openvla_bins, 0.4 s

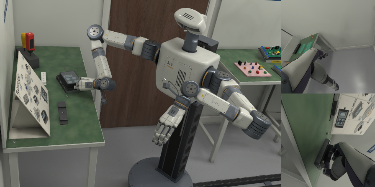R -352 -47 2031, -36 -10 93, -93 7 -36, 9, tips 17 30 106, 18 64 108, 7 44 74, -10 40 66, -22 39 60. L 96 173 1422, -14 84 53, 63 -34 70, 96, tips 15 12 123, 21 -106 124, 4 -106 125, -13 -107 122, -28 -104 102. Base. Camera 1130, 14 -84 -53

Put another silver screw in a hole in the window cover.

126 125 119 111 71 70 24 128 128 128 128 128 128 128 128 128 128 128 128 128 128 128 128 128 128 128 128 128 255 128 128 128 128 128 128 128 128 128 128 128 128 128 128 128 128 128 128
